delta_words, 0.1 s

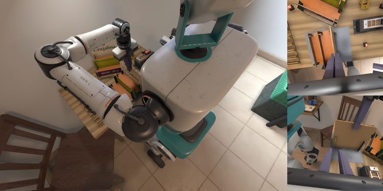R 56 615 569, -59 57 -57, -70 0 72, 22. L -112 592 523, 0 100 0, 72 0 70, 2. Base. Camera 772, -4 87 49, 100 4 0

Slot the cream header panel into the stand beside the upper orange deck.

R right 0 L right 0 open 40 B500500500
